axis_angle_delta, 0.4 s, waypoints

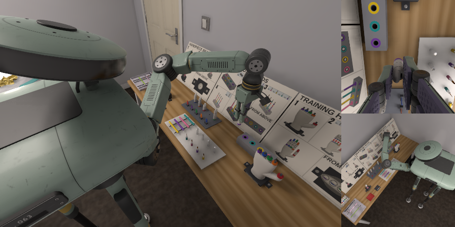R 650 -111 217, 0 1 -100, -99 11 0, 13. Base. Camera 123 -382 723, 40 63 -67, 81 -58 -7

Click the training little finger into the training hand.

position: -2.8 -9.1 1.0; rotation: -0.39 -0.11 -0.91 1.2; gripper: 0.8
base: 0.0 0.0 0.0
